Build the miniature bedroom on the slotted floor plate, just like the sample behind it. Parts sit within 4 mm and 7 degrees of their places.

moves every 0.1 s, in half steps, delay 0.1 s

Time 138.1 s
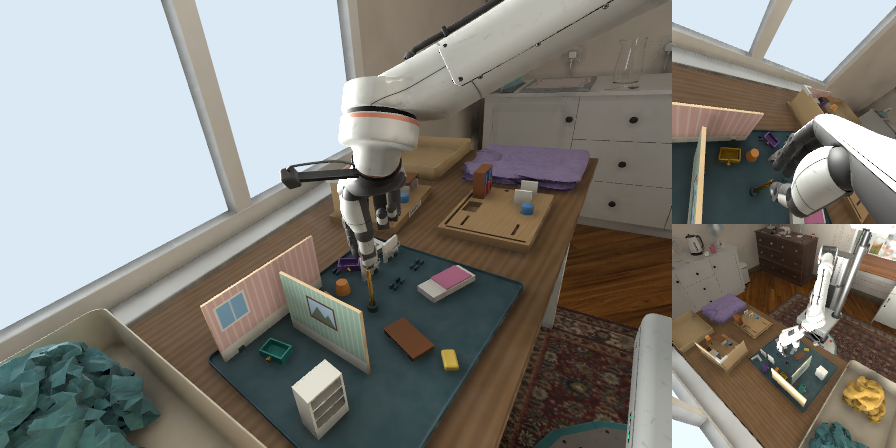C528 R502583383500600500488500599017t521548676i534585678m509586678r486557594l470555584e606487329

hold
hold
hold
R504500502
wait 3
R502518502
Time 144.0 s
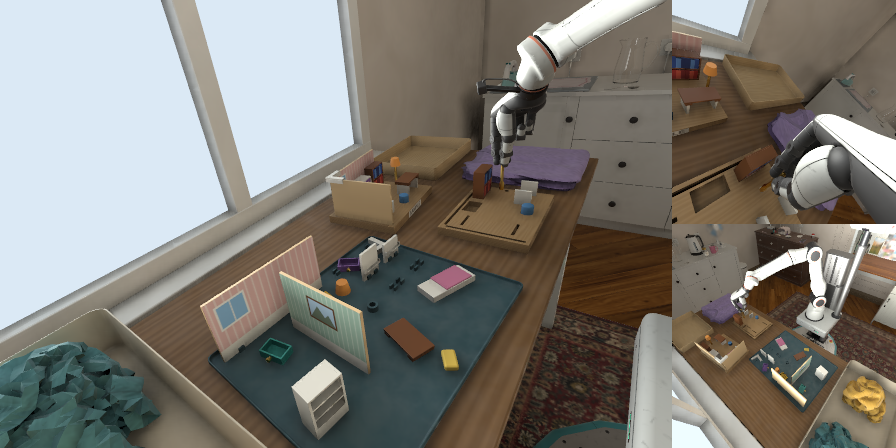C528 R601585480499600499512502599000t521556676i534572678m509574678r486557590l470556581e620488349

R539518537
R519510519
hold
hold
hold
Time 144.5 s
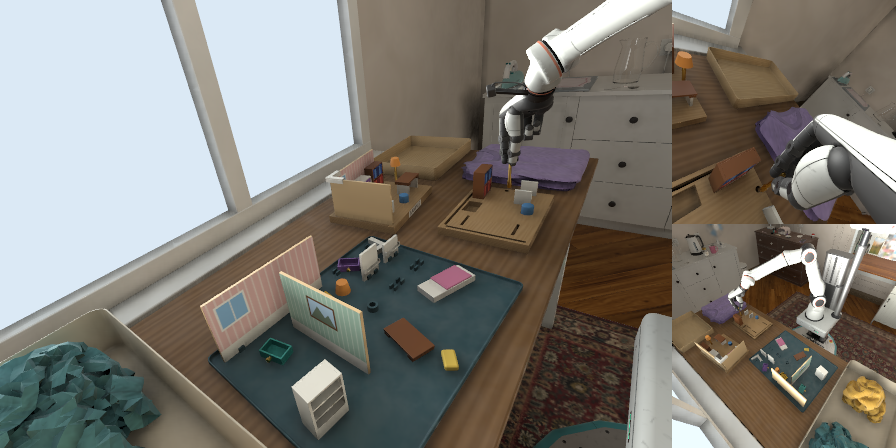C528 R608587487500600500514500599000t521556676i534572678m509574678r486557590l470556581e621491356

hold
hold
R498502498
R496502496
hold
hold
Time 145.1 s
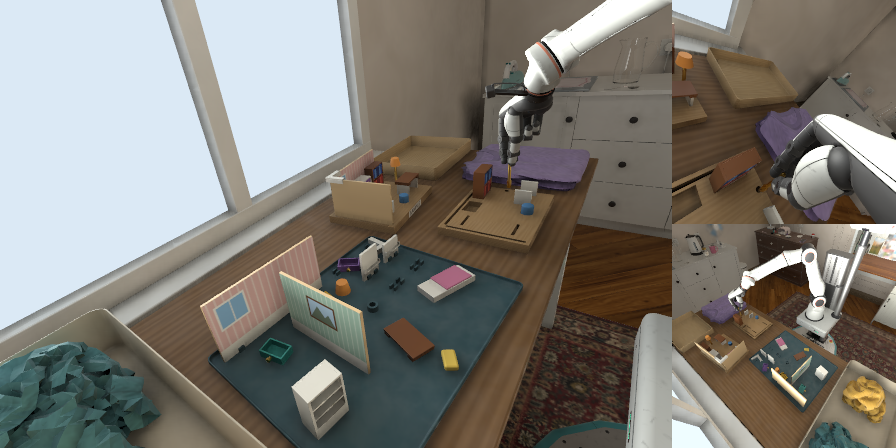C528 R608588486500600500514500599000t521556676i534572678m509574678r486557590l470556581e621491356

hold
hold
R500504500500500502500
R500506498502502504500
R502506498
R502504498502500502500
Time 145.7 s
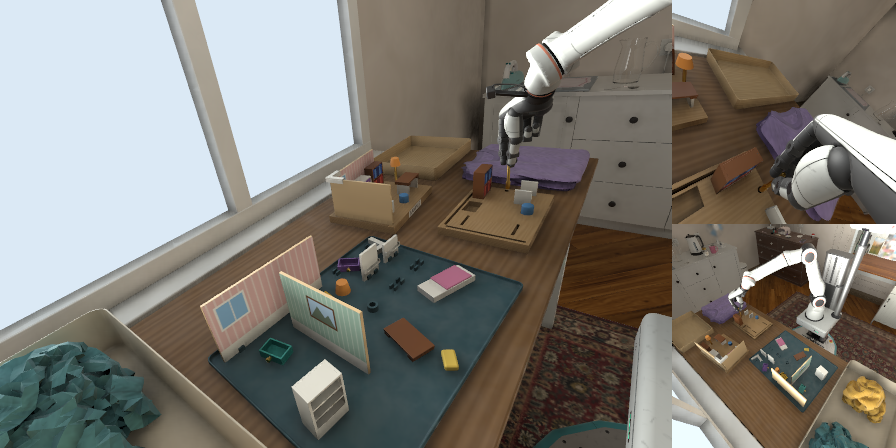C528 R608588486498600501514499599000t521556676i534572678m509574678r486557590l470556581e621491356

R500504498502500502500
R500504498
hold
hold
hold
R500504496
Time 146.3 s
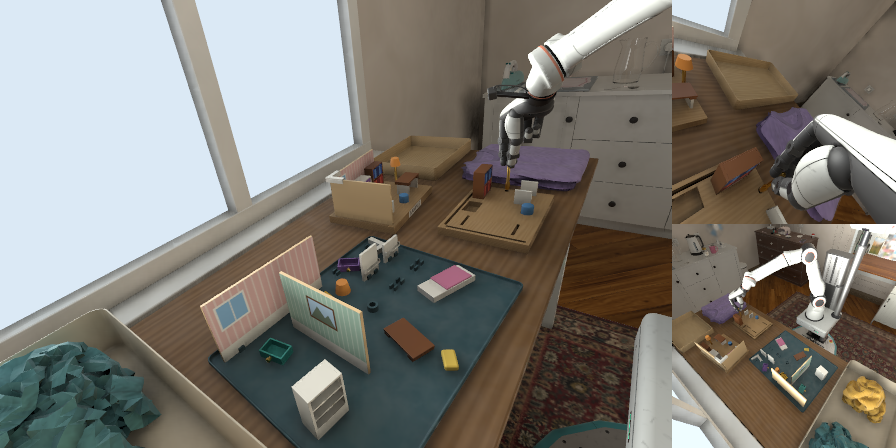C528 R608589486497600502514499599000t521556676i534572678m509574678r486557590l470556581e621490356

R500506496
R500506498502500500500
R500506498
R502506500
R502506500
